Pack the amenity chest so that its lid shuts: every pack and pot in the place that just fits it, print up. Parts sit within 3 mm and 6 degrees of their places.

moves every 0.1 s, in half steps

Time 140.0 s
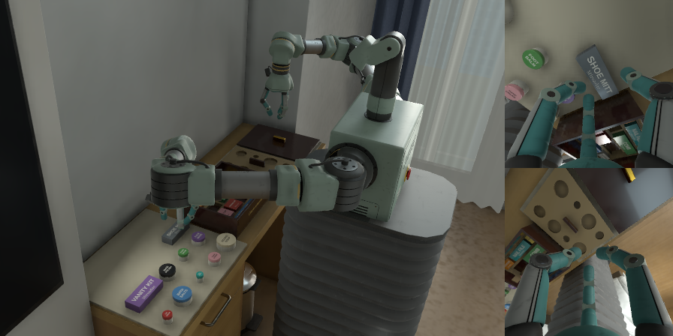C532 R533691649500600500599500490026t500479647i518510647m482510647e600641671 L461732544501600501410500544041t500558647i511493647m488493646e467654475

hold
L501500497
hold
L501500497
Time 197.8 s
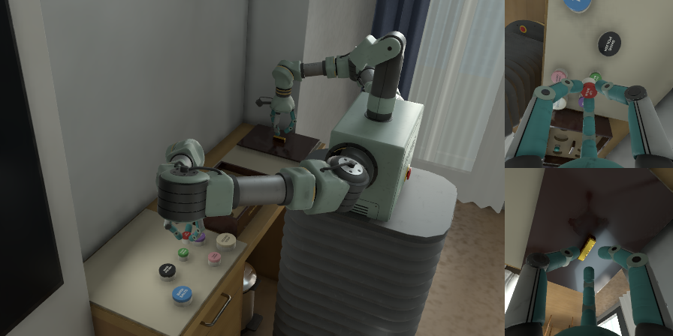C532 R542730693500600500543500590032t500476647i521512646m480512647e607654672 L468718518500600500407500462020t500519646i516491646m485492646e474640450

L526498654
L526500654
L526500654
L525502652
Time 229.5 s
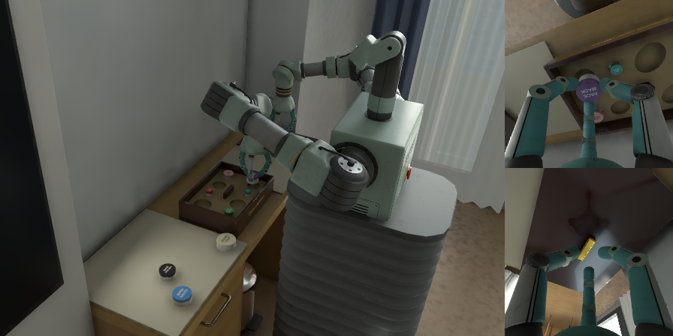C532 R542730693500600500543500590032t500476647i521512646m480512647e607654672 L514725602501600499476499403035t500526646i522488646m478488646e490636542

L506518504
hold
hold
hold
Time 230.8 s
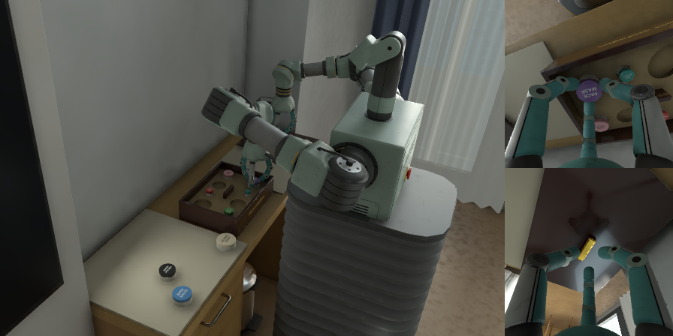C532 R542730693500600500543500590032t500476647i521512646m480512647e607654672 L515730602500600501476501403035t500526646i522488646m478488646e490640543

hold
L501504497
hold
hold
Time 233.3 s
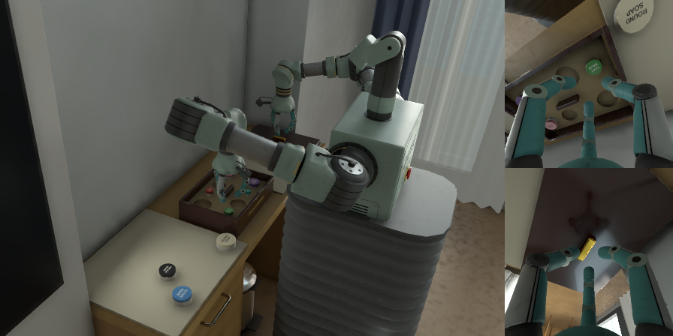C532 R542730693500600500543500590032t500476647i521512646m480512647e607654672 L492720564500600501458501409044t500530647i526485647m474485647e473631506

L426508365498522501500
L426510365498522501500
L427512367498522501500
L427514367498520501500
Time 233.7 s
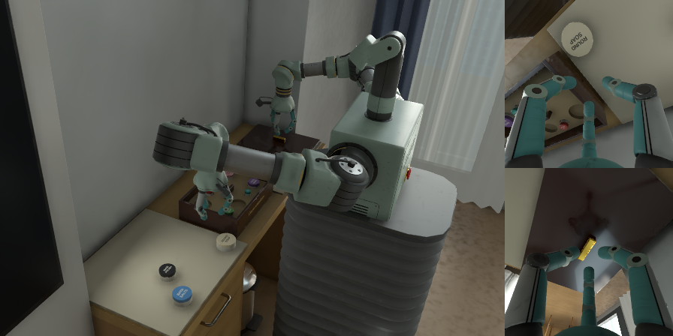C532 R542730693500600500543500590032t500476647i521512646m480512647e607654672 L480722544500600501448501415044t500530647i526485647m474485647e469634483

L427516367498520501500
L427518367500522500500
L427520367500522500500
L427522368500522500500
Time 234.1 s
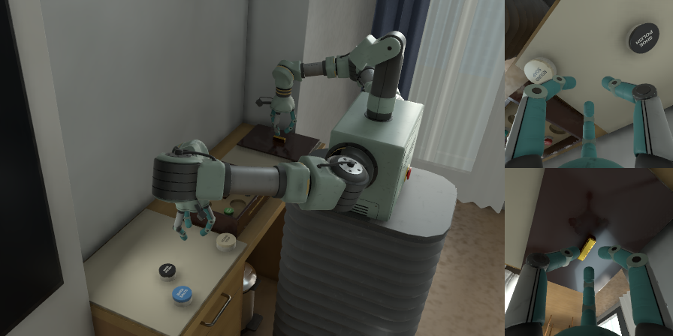C532 R542730693500600500543500590032t500476647i521512646m480512647e607654672 L469725524500600501438501421044t500530647i526485647m474485647e471639460

L429522372498522501500
L438522386498522501500
L446522402499518503500
L461522428499514503500
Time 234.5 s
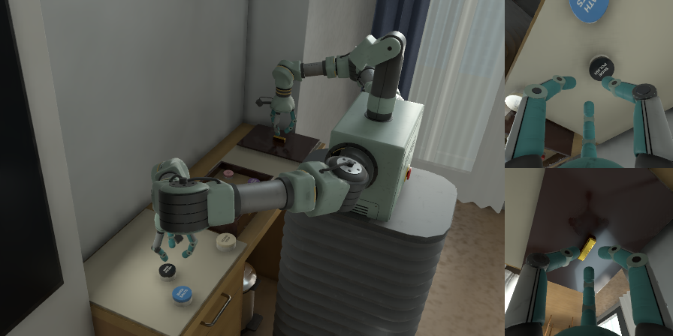C532 R542730693500600500543500590032t500476647i521512646m480512647e607654672 L459729507500600501430501428044t500530647i526485647m474485647e476645444

L473522449
L485516469
L493508486500502500500
L499502494
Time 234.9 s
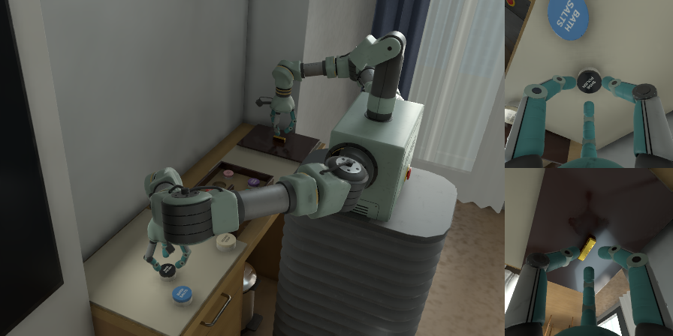C532 R542730693500600500543500590032t500476647i521512646m480512647e607654672 L456732502500600501428500430044t500530647i526485647m474485647e478647439

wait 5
L502498499
hold
hold
L500510500t500505500i505498500m495497500
L500522500
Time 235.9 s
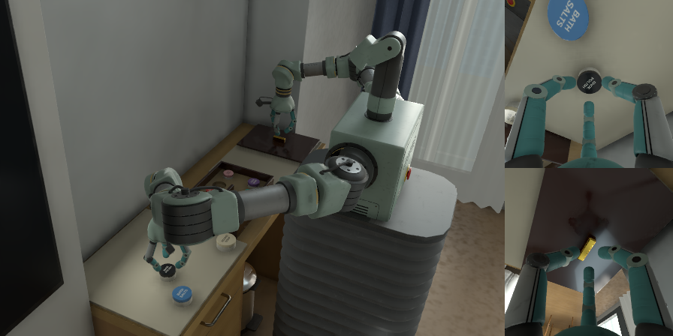C532 R542730693500600500543500590032t500476647i521512646m480512647e607654672 L456732502500600501428500430045t500531647i526485647m474485647e478648439

L500532500i504498500
L500532500
L502526499
L502518499
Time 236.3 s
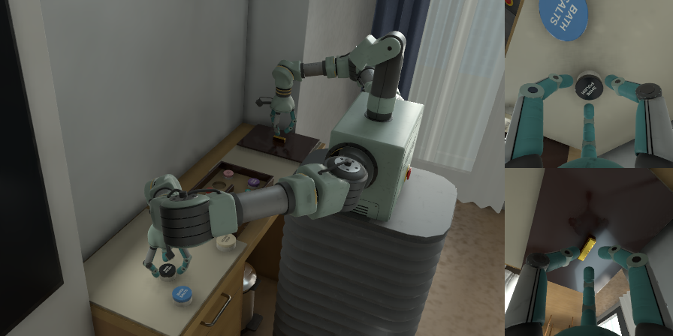C532 R542730693500600500543500590032t500476647i521512646m480512647e607654672 L456737502500600500428500430054t500535647i530483647m470483647e477650440

hold
hold
hold
hold
Lt500495500i496502500m504502500
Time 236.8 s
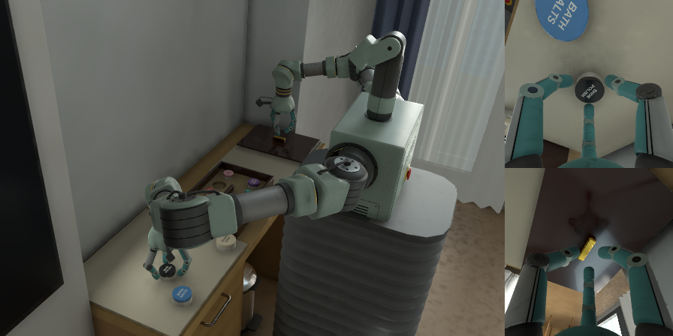C532 R542730693500600500543500590032t500476647i521512646m480512647e607654672 L456738502500600501428500430054t500535647i530483647m469482647e477651441

Lt500494500i495503500m505503500
Lt500494500
Lt500495500i495503500m505503500
Lt500496499i496502499m504502499
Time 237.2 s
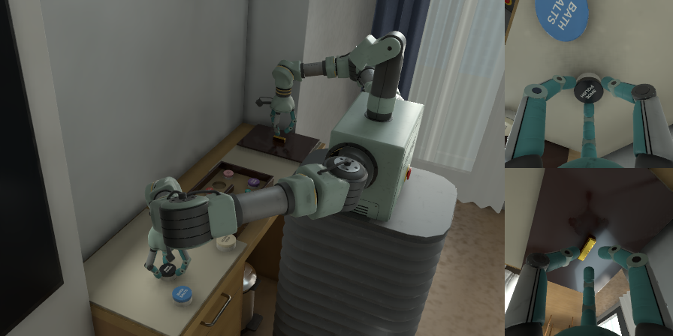C532 R542730693500600500543500590032t500476647i521512646m480512647e607654672 L456738502500600501428500430042t500529647i525486647m474485647e477651441

Lt500493497i492505497m508505497
Lt500490496i489506495m511507495
L501490497t500492497i490505496m510506496
L501480497i490505496
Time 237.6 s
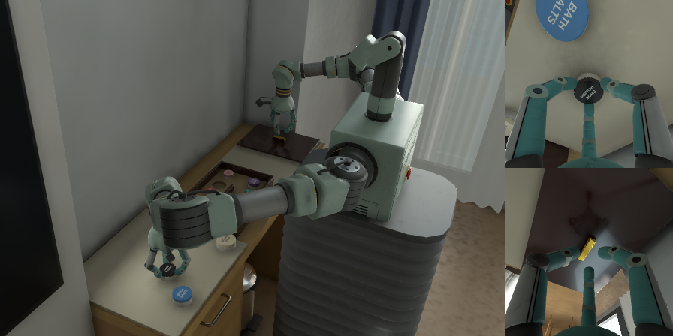C532 R542730693500600500543500590032t500476647i521512646m480512647e607654672 L456738502500600501428500430040t500527646i524486646m475486646e477651440

L501464497t500491497i490506496m511506496
L502452499m511507496
L502446499
L502448499e504468498
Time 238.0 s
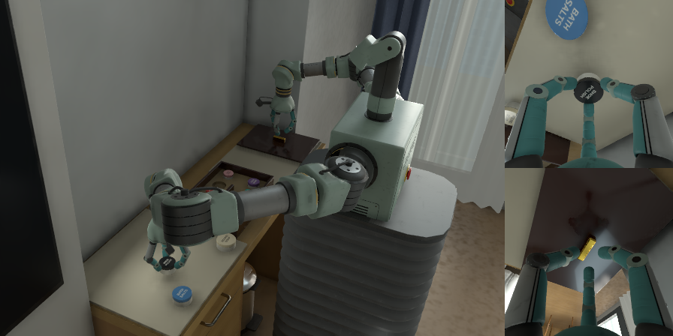C532 R542730693500600500543500590032t500476647i521512646m480512647e607654672 L456731502500600501428500430040t500527646i524486646m475486646e478648439

L502462499
hold
hold
hold
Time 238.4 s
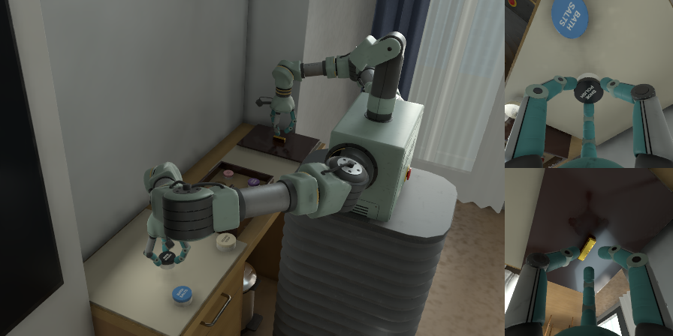C532 R542730693500600500543500590032t500476647i521512646m480512647e607655672 L456728502500600501428500430040t500527646i524486646m475486646e478645439

hold
L506482513
L510468531
L519458557
L526458581
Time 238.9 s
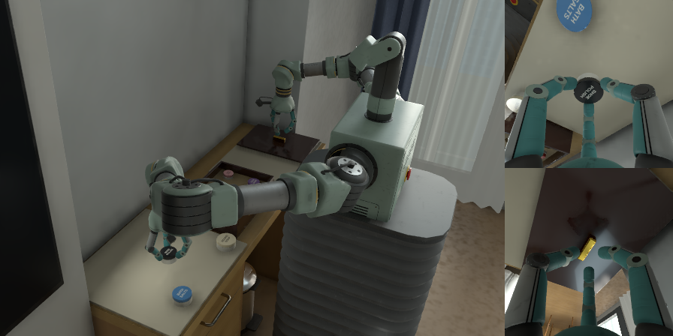C532 R542730693500600500543499590032t500476647i521512646m480512647e607655672 L457725506500600501428500430040t500527646i524486646m475486646e477643442

L533462604
L539470621
L543478630
L545484634
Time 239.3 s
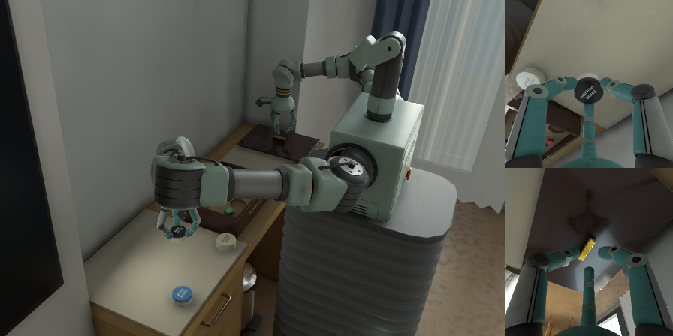C532 R542730693500600500543500590032t500476647i521512646m480512647e607655672 L462720523500600500428500430040t500527646i524486646m475486646e472638457

L545488634
L543490635
L543492635
L543496635
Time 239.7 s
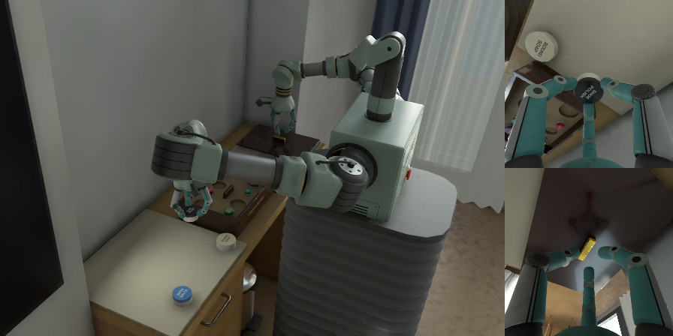C532 R542730693500600500543500590032t500476647i521512646m480512647e607655672 L468719544500600500428500430040t500527646i524486646m476486646e469635478

L543498635e506494641
L544500637
L543502635
L545504634
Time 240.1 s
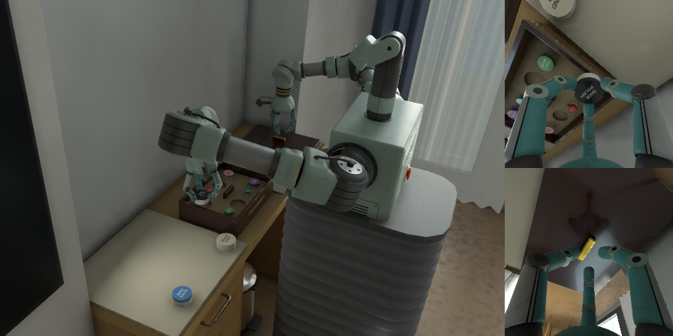C532 R542730693500600500543500590032t500476647i521512646m480512647e607654672 L475719566500600500428500430040t500527646i524486646m476486646e470635499

L545506634
L544508632
L541512627
L539518617
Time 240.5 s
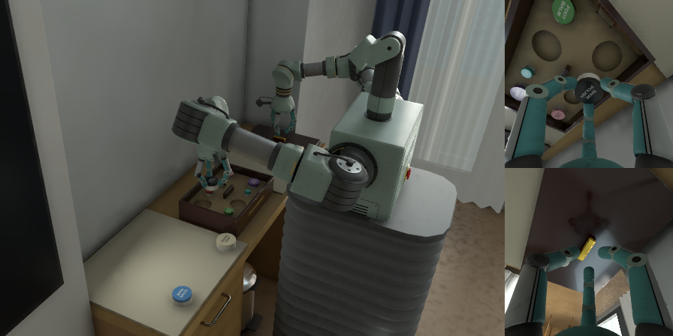C532 R542730693500600500543500590032t500476647i521512646m480512647e607654672 L481720586500600500428500430040t500527646i524486646m476486646e476638520

L533526595
L526530572
L517530545
L509524522
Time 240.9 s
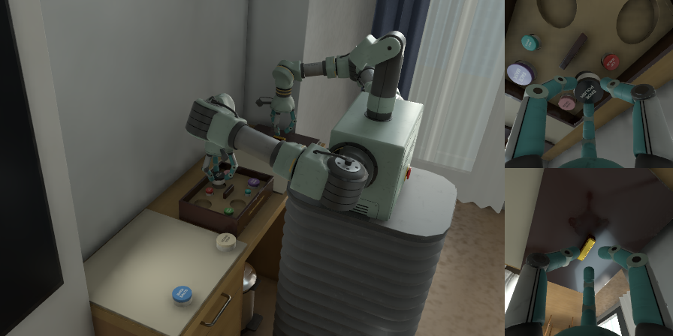C532 R542730693500600500543500590032t500476647i521512646m480512647e607654672 L485725600500600500428500430040t500527646i524486646m476486646e482644532

L503516507
hold
hold
hold
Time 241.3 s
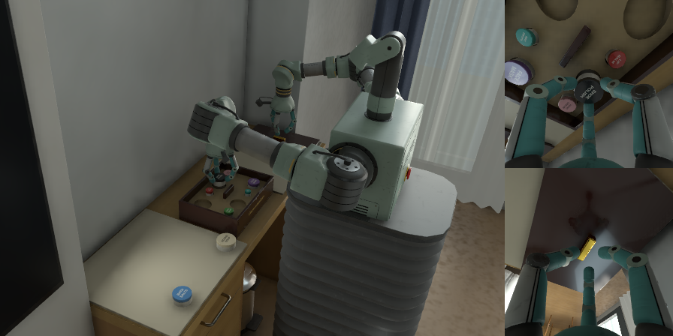C532 R542730693500600500543500590032t500476647i521512646m480512647e607654672 L486727601500600500428500430040t500527646i524486646m476486646e482646533

hold
L501502497
L501506497
L501510497
L501512497
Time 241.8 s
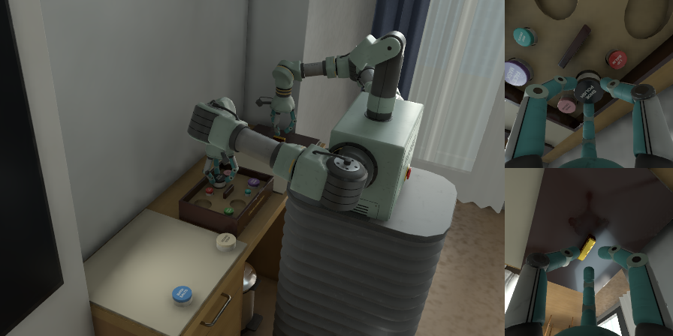C532 R542730693500600500543500590032t500476647i521512646m480512647e607654672 L486729601500600501428500430040t500527646i524486646m476486646e482646534

L503512496
L503512496499500498500
L503510496m510508495
L501508497
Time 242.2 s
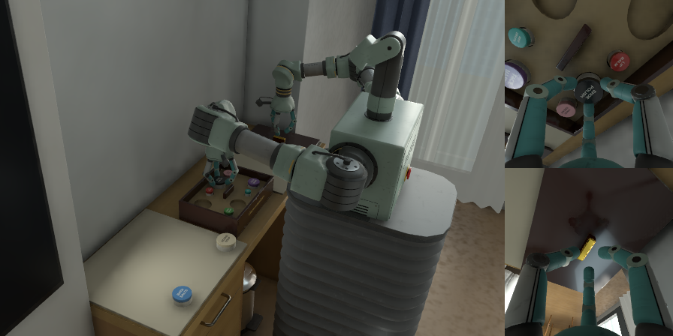C532 R542730693500600500543500590032t500476647i521512646m480512647e607654672 L486731601500600500428500430040t500527646i524486646m475486646e482648534

L501506497
L501504497
Li489506496m511508496
hold
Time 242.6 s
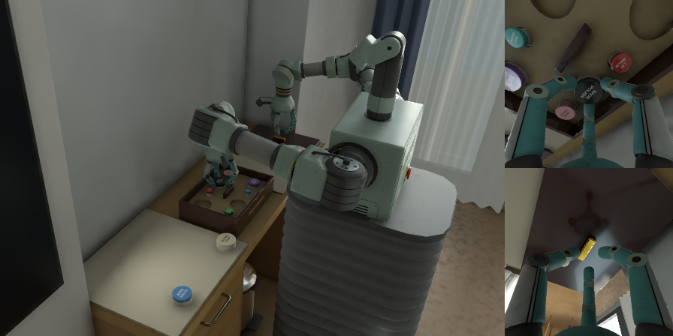C532 R542730693500600500543500590032t500476647i521512646m480512647e607654672 L486732601501600500428500430040t500527646i524486646m475486646e482649534

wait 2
Lt500493498i492505497m509506497
Lt500498499i497502499m503502499
Lt500501500i501500500m499500500
Lt500502500i502499500m498499500
Lt500503500i503498500m497498500
Lm498499500
Lt500502500
hold
Lt500501500
L500486496
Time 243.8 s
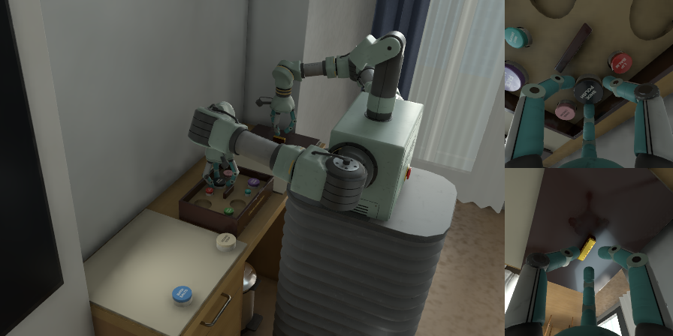C532 R542730693500600500543500590032t500476647i521512646m480512647e607654672 L486732601501600500428500430048t500532647i528484646m472484646e482649534

L500474491m500499500
L498458477e493464481
L495452453502504499500
L490454420500512500500
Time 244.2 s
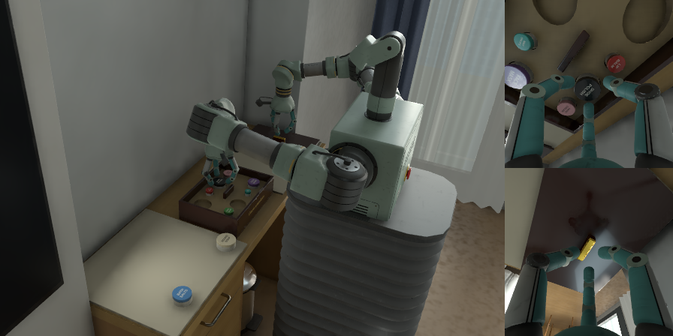C532 R542730693500600500543500590032t500476647i521512646m480512647e607654672 L485728599501600500428501431048t500532647i528484646m472484646e481645532

L486464389500522500500
L482474366500528500500
L482484353500534500500
L480492348500536500500
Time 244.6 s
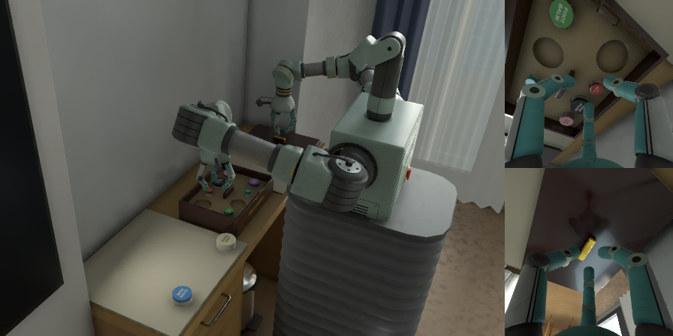C532 R542730693500600500543500590032t500476647i521512646m480512647e607655672 L483723581500600501420501440048t500532647i528484646m472484646e473639515

L480496343500538500500
L480500343500536500500
L481502342500536500500
L481504342500536500500
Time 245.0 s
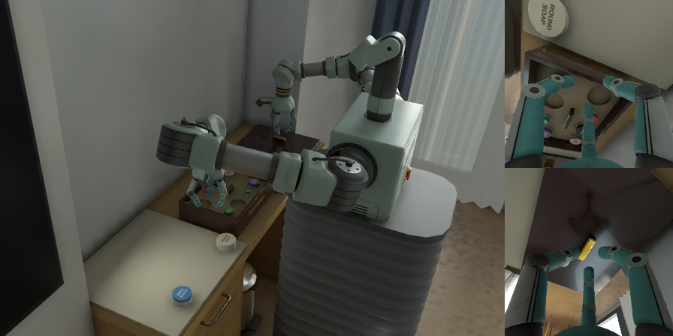C532 R542730693500600500543500590032t500476647i521512646m480512647e608655672 L479723557500600501410501457048t500532647i528484646m472484646e468640491

L480506343500538500500
L480506343498538501500
L480508343498538501500
L480510343498538501500
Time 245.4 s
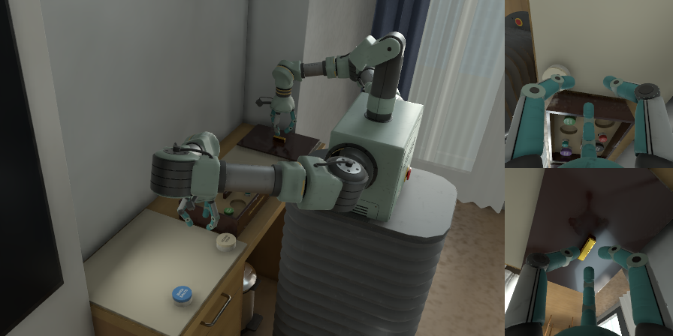C532 R542730693500600500543500590032t500476647i521512646m480512647e607655672 L476724534500600501403500476048t500532647i528484646m472484646e469643466

L481510342499538498500
L480512343499540498500
L480512343500540500500e567526354
L481514347498540501500
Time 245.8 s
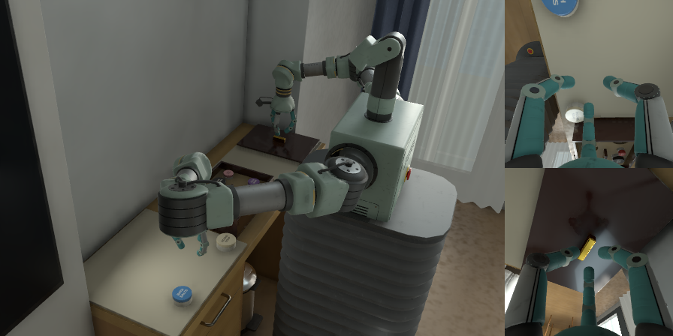C532 R542730693500600500543500590032t500476647i521512646m480512647e607655672 L472726510501600501400501497048t500532647i528484646m472484646e477648442

L481514351498540501500
L485516367498538501500
L486518384500534500500
L489518414500524500500
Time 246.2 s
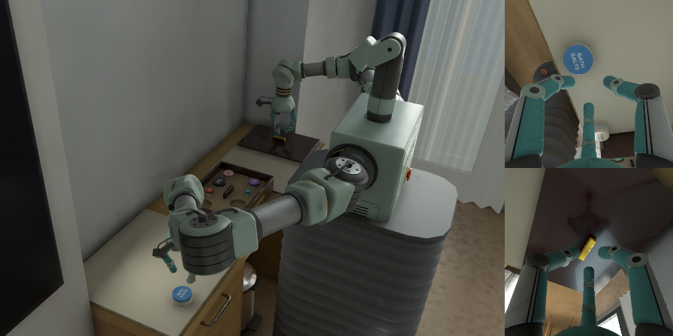C532 R542730693500600500543500590032t500476647i521512646m480512647e607655672 L470729489501600501401500517048t500532647i528484646m472484646e489652423

L493518439500516500500
L497514466
L498508483
hold
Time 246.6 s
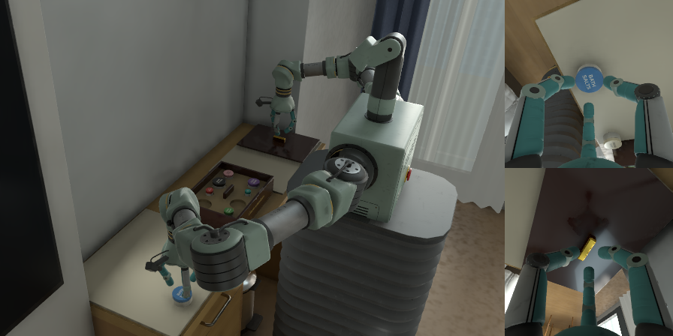C532 R541730693500600500543500590032t500476647i521512646m480512647e607655672 L469732481501600501403501524048t500532647i528484646m472484646e494654418

hold
hold
L502510499t500504500i504497500m496498500
L502522499499500503500t500505500i505497500m495498500
L502530499
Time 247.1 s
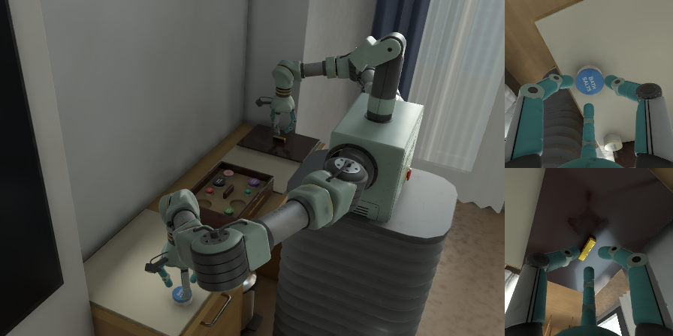C532 R542730693500600500543500590032t500476647i521512646m480512647e607655672 L468733481500600500403500524055t500535647i530482646m470482646e494654418

L502532499m498499500
L502524499
L502518499
hold
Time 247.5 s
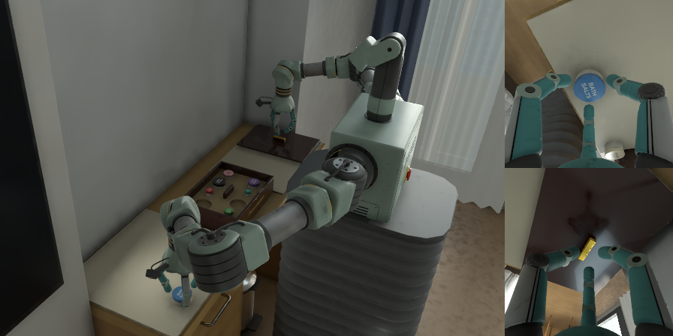C532 R541730693500600500543500590032t500476647i521512646m480512647e607655672 L468738481500600500403500524059t500537647i532481646m468482646e493656419

hold
hold
hold
Lt500496500i497502500m503502500
Lt500495500i496502500m504502500
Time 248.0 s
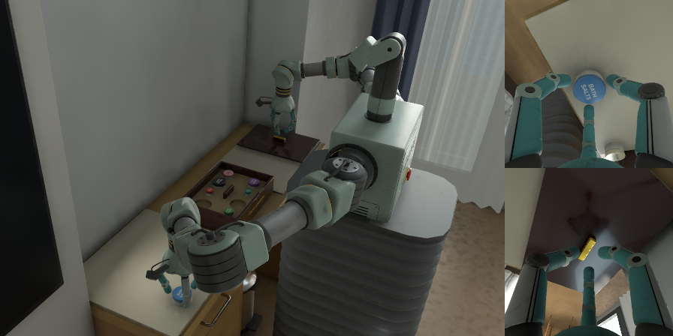C532 R542730693500600500543500590032t500476647i521512646m480512647e607655672 L468738481500600500403500524058t500537647i532481646m468482646e493656419

Lt500495500i496502500m504502500
Lt500495500i496502500m504502500
Li496502500m504502500
Li498502500m502501500
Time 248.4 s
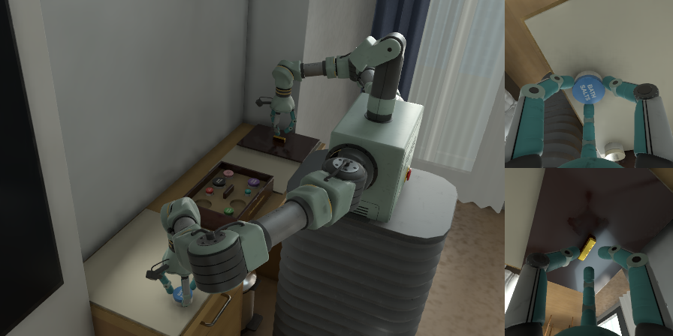C532 R542730693500600500543500590032t500476647i521512646m480512647e607655672 L468738481500600500403500524047t500531647i528484647m473484647e493656419

Lt500495498i494504498m506504498
Lt500491497i489507496m511506496
Lt500490496i488507495m512507495
L501490497t500491497
L501480497m511506496
L502464499
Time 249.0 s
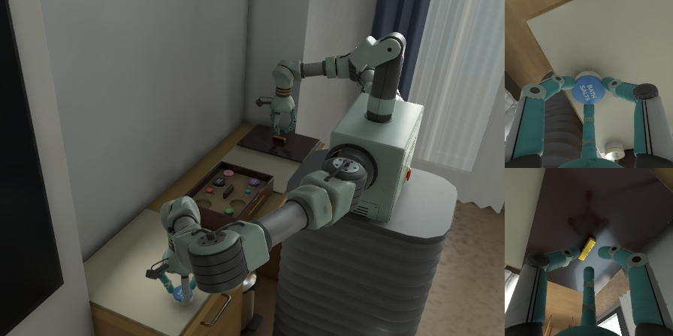C532 R541730693500600500543500590032t500476647i521512646m480512647e607655672 L468737481500600500403500524044t500530646i527485646m474485646e493656419

L502452499
L502446499
L502448499
L500462500
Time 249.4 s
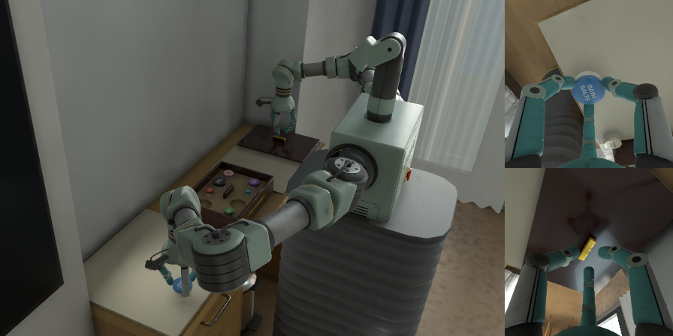C532 R542730693500600500543500590032t500476647i521512646m480512647e607655672 L468730481499600500403499524044t500530646i527485646m474485646e494654417

hold
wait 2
L502496499
hold
L503494501
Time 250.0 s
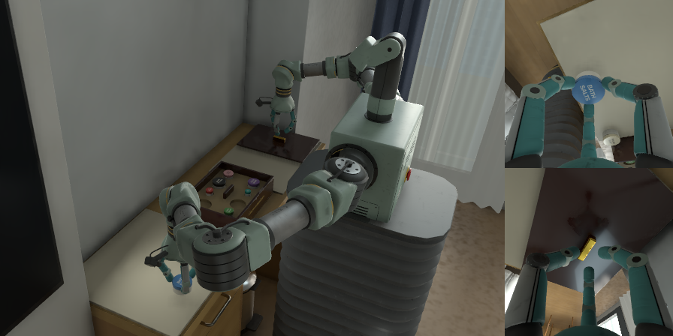C532 R541730693500600500543500590032t500476647i521512646m480512647e607655672 L468728481500600500403500524044t500530646i527485646m474485646e494653417

L508480512
L515464531e477478527
L523450558
L532446584
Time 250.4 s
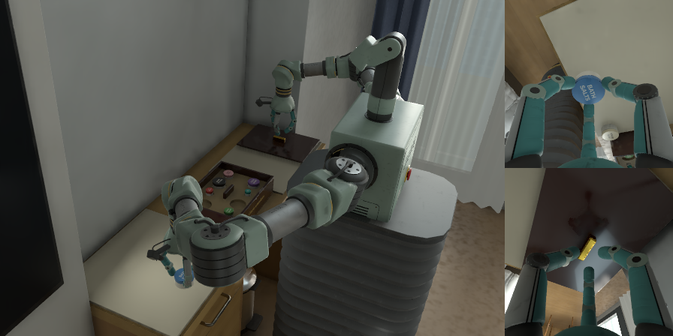C532 R542730693500600500543499590032t500476647i521512646m480512647e607654672 L470724485499600500403499524044t500530646i527485646m474485646e492651419

L542452609
L548460628
L552468639
L555476645e421456649
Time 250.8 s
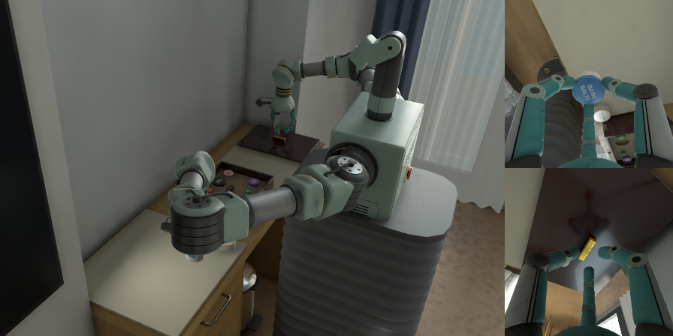C532 R541730693500600500543499590032t500476647i521512646m480512647e607654672 L476718503499600500403499524044t500529646i527485646m474485646e481645434

L557486646
L557492646
L557496646
L555500647
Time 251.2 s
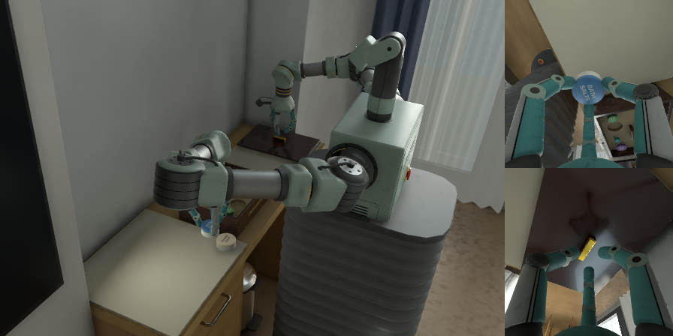C532 R542730693500600500543500590032t500476647i521512646m480512647e607655672 L484716526499600500403499524044t500529646i527485646m474485646e471639459

L557506646
L554510645
L556512644
L555516642
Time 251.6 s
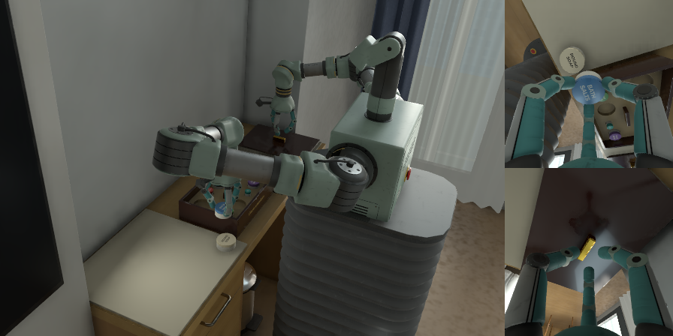C532 R542730693500600500543500590032t500476647i521512646m480512647e607655672 L492717548500600499403500524044t500529646i527485646m474485646e468637486

L553522637
L549526625
L541532602
L531536578
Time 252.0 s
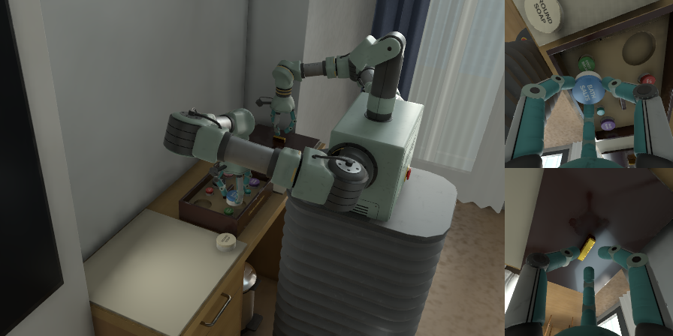C532 R542730693500600500543500590032t500476647i521512646m480512647e607655672 L500721569500600499403500524044t500529646i527485646m474485646e471640509

L519534549
L510528524
L506518508
hold
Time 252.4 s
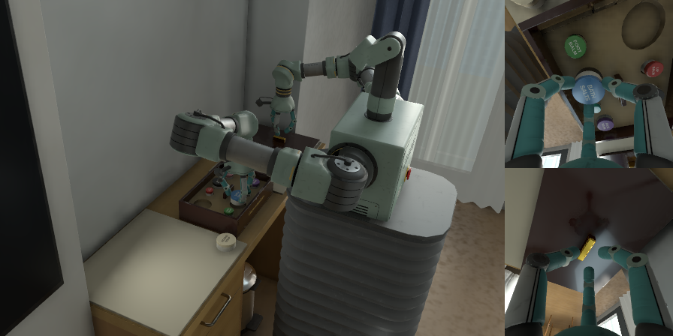C532 R542730693500600500543500590032t500476647i521512646m480512647e607655672 L502727575500600500403500524044t500529646i527485646m474485646e473644515

hold
hold
hold
L499502498498500501500
L499508498
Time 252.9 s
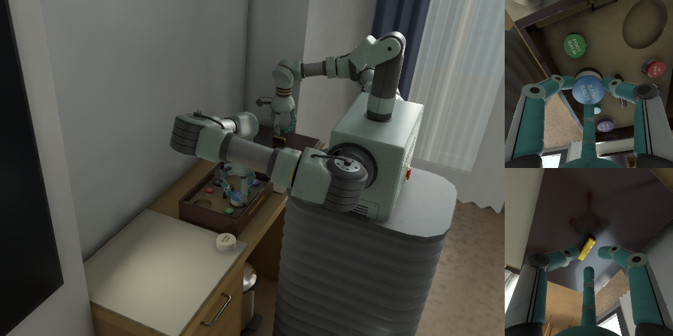C532 R542730693500600500543500590032t500476647i521512646m480512647e607655672 L502727575500600500403500524044t500529646i527485646m474485646e473645516

L499510498
L501512497498500501500
L501512497
L501512497
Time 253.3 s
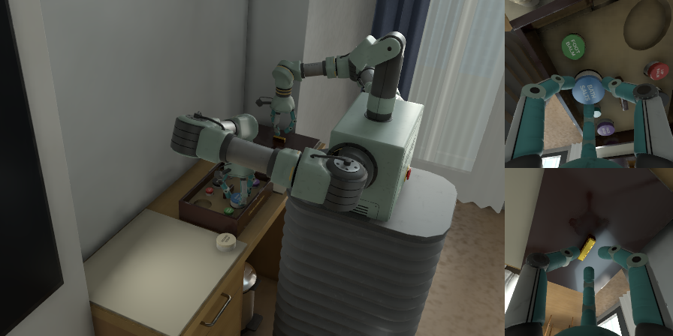C532 R542730693500600500543500590032t500476647i521512646m480512647e607655672 L502729575499600499403500524044t500529646i527485646m474485646e473646517

L499510498
L499508498
L501506497
L501504497
